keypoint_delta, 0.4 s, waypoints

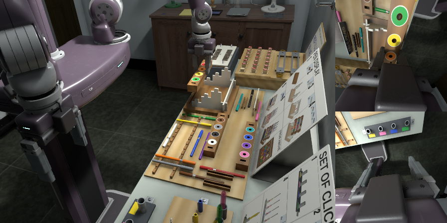R -234 365 401, 0 100 0, -35 0 -94, 94. L 98 482 985, 0 100 0, -93 0 36, 36. Base. Camera 1459, -4 56 83, 100 8 0

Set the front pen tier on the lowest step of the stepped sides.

R500500500500500500500500500 L503547565509500499491500506 B500500500
